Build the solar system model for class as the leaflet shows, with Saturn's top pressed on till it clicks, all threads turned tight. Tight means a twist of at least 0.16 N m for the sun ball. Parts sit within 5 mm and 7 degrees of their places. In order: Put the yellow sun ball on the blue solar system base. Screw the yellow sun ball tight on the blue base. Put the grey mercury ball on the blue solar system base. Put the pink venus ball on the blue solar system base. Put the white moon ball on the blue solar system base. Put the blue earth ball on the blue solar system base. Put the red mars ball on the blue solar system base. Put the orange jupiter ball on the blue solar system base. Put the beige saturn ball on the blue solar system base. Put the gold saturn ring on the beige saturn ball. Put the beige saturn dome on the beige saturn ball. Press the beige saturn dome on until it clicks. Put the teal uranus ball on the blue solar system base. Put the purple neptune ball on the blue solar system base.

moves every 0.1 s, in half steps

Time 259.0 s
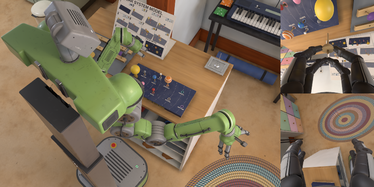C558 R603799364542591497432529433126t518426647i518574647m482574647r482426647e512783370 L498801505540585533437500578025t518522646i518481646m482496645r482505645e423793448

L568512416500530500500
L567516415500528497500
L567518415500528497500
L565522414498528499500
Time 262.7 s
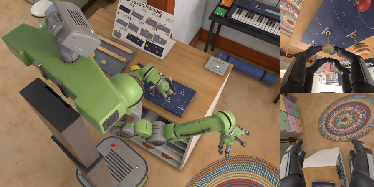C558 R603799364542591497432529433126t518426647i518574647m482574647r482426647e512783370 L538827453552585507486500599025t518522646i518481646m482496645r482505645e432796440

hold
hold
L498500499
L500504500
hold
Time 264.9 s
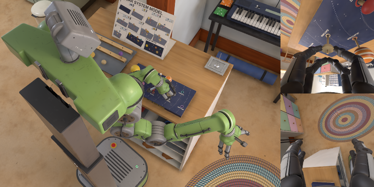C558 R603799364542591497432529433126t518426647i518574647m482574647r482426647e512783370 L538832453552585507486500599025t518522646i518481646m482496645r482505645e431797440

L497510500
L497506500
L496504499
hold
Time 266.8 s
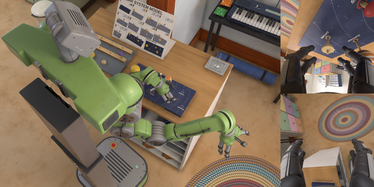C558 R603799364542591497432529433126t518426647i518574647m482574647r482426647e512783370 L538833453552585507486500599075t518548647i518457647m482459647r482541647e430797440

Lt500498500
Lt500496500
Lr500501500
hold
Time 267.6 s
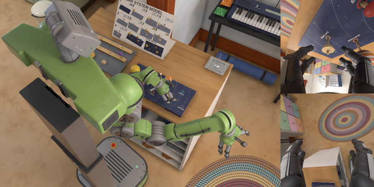C558 R603799364542591497432529433126t518426647i518574647m482574647r482426647e512783370 L538833453552585507486500599072t518544647i518456647m482456647r482544647e430797440

L497492500
L493482499
L489468504503502500500
L484452516504504501500
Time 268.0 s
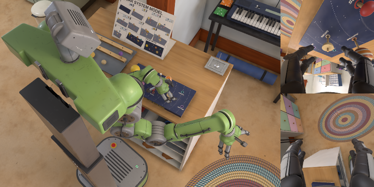C558 R603799364542591497432529433126t518426647i518574647m482574647r482426647e512783370 L537830453552585508486499599072t518544647i518456647m482456647r482544647e430797440

L477440533510508501500
L466436555516512503500
L455438572522518505500
L444444579525522508500
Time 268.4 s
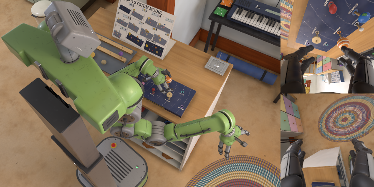C558 R603799364542591497432529433126t518426647i518574647m482574647r482426647e512783370 L531818463551585512495489599072t518544647i518456647m482456647r482544647e429796442

L436454579529524509500
L427464580531524510500
L420472576532526514500
L417480574533528517500
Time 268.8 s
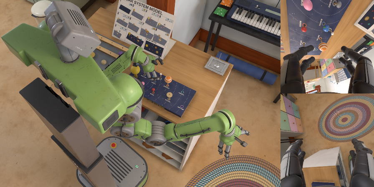C558 R603799364542591497432529433126t518426647i518574647m482574647r482426647e512783370 L516810480548585521514469594072t518544647i518456647m482456647r482544647e424795443

L414486574531530519500
L411492571531530519500
L407498570532532521500
L406502568532532524500
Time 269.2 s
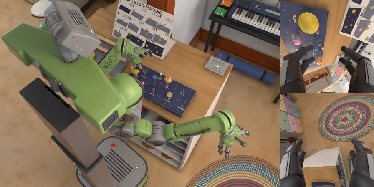C558 R603799364542591497432529433126t518426647i518574647m482574647r482426647e512783370 L498808494543586529539453579072t518544647i518456647m482456647r482544647e416794441

L406506565531532526500
L405510563529530527500
L403514562528530529500
L403516559527530530500
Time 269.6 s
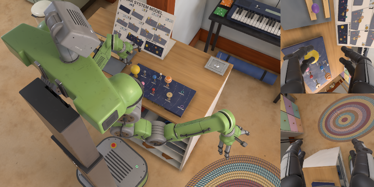C558 R603799364542591497432529433126t518426647i518574647m482574647r482426647e512783370 L479809508535586538564449558072t518544647i518456647m482456647r482544647e410794437

L403520557525530532500
L401522555523528532500
L401526552518526534500
L401528550517524535500
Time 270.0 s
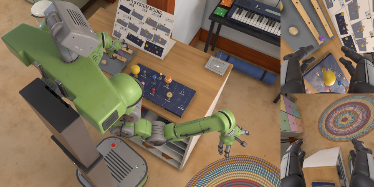C558 R603799364542591497432529433126t518426647i518574647m482574647r482426647e512783370 L459814519524586544584459535072t518544647i518456647m482456647r482544647e407793433

L401532550516524534500
L400536547513522532500
L400538544510520532500
L400540541508518531500
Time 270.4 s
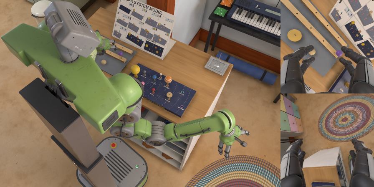C558 R603799364542591497432529433126t518426647i518574647m482574647r482426647e512783370 L439821529513586549596477517072t518544647i518456647m482456647r482544647e407793430

L401544537505516531500
L402548532504512527500
L403550528502508523500
L410552523500500518500
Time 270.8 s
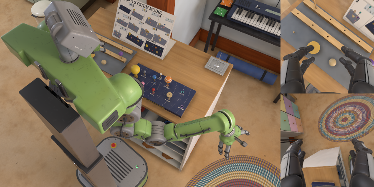C558 R603799364542591497432529433126t518426647i518574647m482574647r482426647e512783370 L419830536502587550600494507072t518544647i518456647m482456647r482544647e409794431

L426548519500496513500
L450542516502492507500
L470530511
L485516506502496501500
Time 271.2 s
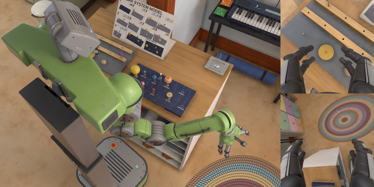C558 R603799364542591497432529433126t518426647i518574647m482574647r482426647e512783370 L408839540495586550599500510072t518544647i518456647m482456647r482544647e410796432

hold
hold
L498500499
hold
hold
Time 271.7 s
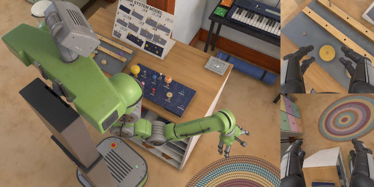C558 R603799364542591497432529433126t518426647i518574647m482574647r482426647e512783370 L407840540494586550599500511072t518544647i518456647m482456647r482544647e410796432

hold
hold
L498500499
L500500497
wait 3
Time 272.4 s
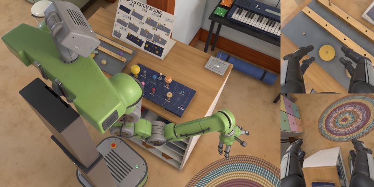C558 R603799364542591497432529433126t518426647i518574647m482574647r482426647e512783370 L407840540494586550599500511072t518544647i518456647m482456647r482544647e410796432

L497514510i500501500m500501500r500499500
L496528520t500493499i500510499m500510499r500490499
L496532523t500498500i500502500m500502500r500498500
L497526519t500495499i500508499m500507499r500492499
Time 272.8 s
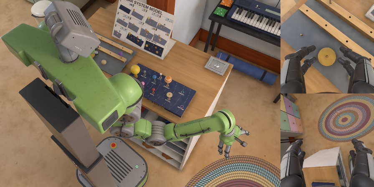C558 R603799364542591497432529433126t518426647i518574647m482574647r482426647e512783370 L407845544494586550599500511064t518541647i518461646m482461647r482539646e410797435

L495516512t500501500i500498500m500497500r500503500
L496508505
L499502502
hold
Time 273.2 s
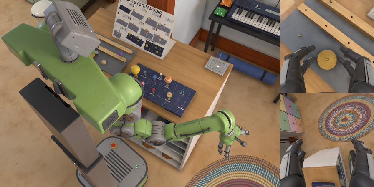C558 R603799364542591497432529433126t518426647i518574647m482574647r482426647e512783370 L407847545494586550599500511065t518541646i518460646m482459646r482541646e410797437

hold
hold
Lm500511500r500490501
Lm500506502r500494502
Lm500506502r500494502
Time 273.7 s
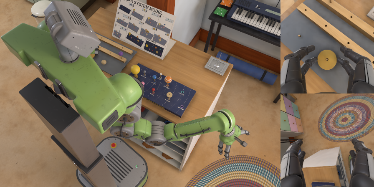C558 R603799364542591497432529433126t518426647i518574647m482574647r482426647e512783370 L407847545494586550599500511065t518541646i518460646m482465648r482536648e410797437

Lm500506502r500493502
Lm500506502r500494502
Lm500506502r500494502
Lm500508501r500492501
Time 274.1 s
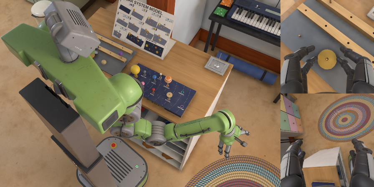C558 R603799364542591497432529433126t518426647i518574647m482574647r482426647e512783370 L407846545494586550599500511065t518541646i518460646m482466650r482534650e410797437

L497502500m500509500r500491500
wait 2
L497494500m500508500
L497486500
L502472501500502500500
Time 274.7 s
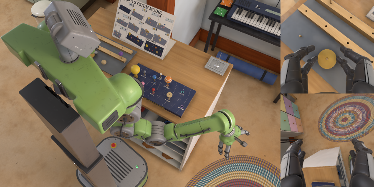C558 R603799364542591497432529433126t518426647i518574647m482574647r482426647e512783370 L407845545495586550599500511065t518541646i518460646m482465651r482534651e410797437

L510462503500504500500
L536456507500510500500
L562458510500516500500
L582458509500522500500
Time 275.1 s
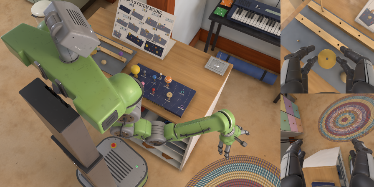C558 R603799364542591497432529433126t518426647i518574647m482574647r482426647e512783370 L414837546497586551600500504065t518541646i518460646m482465652r482534651e410796439

L592458502500526500500
L596456492501528498500
L598458483500528497500
L596462473498528499500
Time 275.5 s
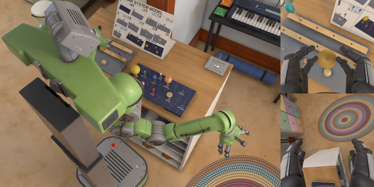C558 R603799365542591497432529433126t518426647i518574647m482574647r482426647e512783370 L432829546506586551599501488065t518541646i518460646m482465652r482534651e411794442

L594464469498528499500
L595466462500530497500
L593468458500530497500
L591472451498530499500
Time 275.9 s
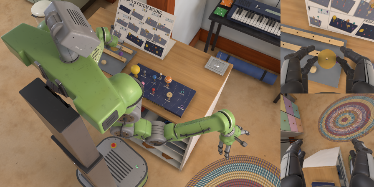C558 R603799364542591497432529433126t518426647i518574647m482574647r482426647e512783370 L455821538517586548594500466065t518541646i518460646m482465652r482534651e412793443

L589474447498530499500
L587476443498530499500
L584476440500530497500
L583480436500530497500
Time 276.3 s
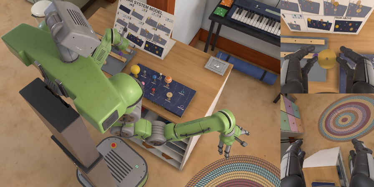C558 R603799364542591497432529433126t518426647i518574647m482574647r482426647e512783370 L472817528525586544586501449065t518541646i518460646m482465652r482534651e414792443

L581482432498530499500
L579484431498530499500
L576486428498532499500
L574490424498532499500
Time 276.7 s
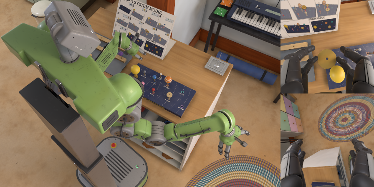C558 R603799364542591497432529433126t518426647i518574647m482574647r482426647e512783370 L491813512535586536571500430065t518541646i518460646m482465652r482534651e417791443

L571492422498530499500
L568496419500530497500
L565498416500530497500
L561502413498530499500
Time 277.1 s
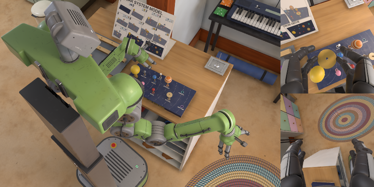C558 R603799364542591497432529433126t518426647i518574647m482574647r482426647e512783370 L507812495542586528555500416065t518541646i518460646m482465652r482534651e419791443

L558504410498530499500
L552510408498528499500
L546516405498528499500
L539522404498528499500
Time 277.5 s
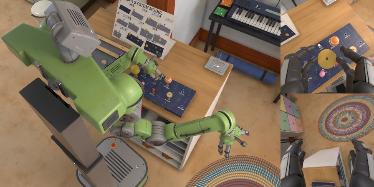C558 R603799364542591497432529433126t518426647i518574647m482574647r482426647e512783370 L517814478546586520539500408065t518541646i518460646m482465652r482534651e422791441

L532526404498528499500
L522530409498526499500
L513534417498522499500
L506534440498516499500
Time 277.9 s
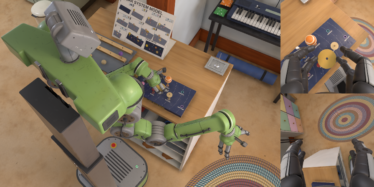C558 R603799364542591497432529433126t518426647i518574647m482574647r482426647e512783370 L525820456549586510519500402065t518541646i518460646m482465652r482534651e422792439

L503530463498512499500
L501518483
L500508494
hold
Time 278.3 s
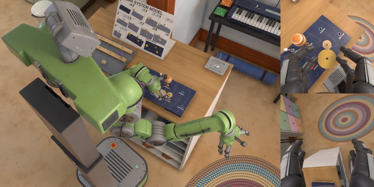C558 R603799364542591497432529433126t518426647i518574647m482574647r482426647e512783370 L526825451550586507514500401065t518541646i518460646m482465652r482534651e421793439

L497500500
hold
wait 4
L496498502
hold
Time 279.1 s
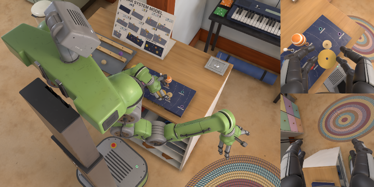C558 R603799364542591497432529433126t518426647i518574647m482574647r482426647e512783370 L525825451550586507514500401065t518541646i518460646m482465652r482534651e420793439

hold
hold
L519500503
L540502508
L550504509
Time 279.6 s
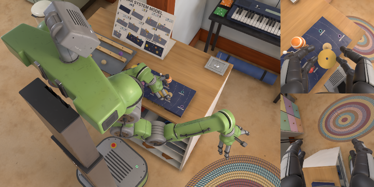C558 R603799364542591497432529433126t518426647i518574647m482574647r482426647e512783370 L530825452550586507514500401065t518541646i518460646m482465652r482534651e425793439

L543506508
L530506505
L516504503
L504504501
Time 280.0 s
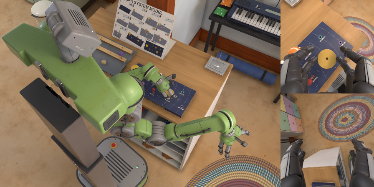C558 R604799364542591497432529433126t518426647i518574647m482574647r482426647e512783370 L537827453550586507514500401065t518541646i518460646m482465652r482534651e431792440

L500502500
hold
hold
hold
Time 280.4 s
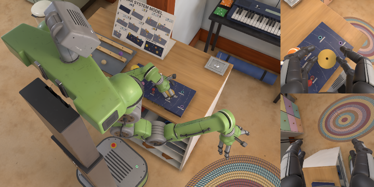C558 R603799364542591497432529433126t518426647i518574647m482574647r482426647e512783370 L538827453550586507514500401065t518541646i518460646m482465652r482534651e432792440

L497502500
L497504500
L497506500
L497506500
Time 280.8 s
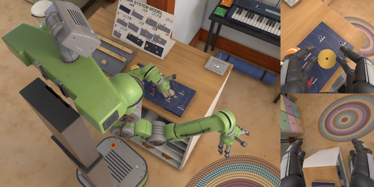C558 R603799364542591497432529433126t518426647i518574647m482574647r482426647e512783370 L538828453550586507514500401065t518541646i518460646m482465652r482534651e431792440

L497506500
L497506500
L498506499
L497506497
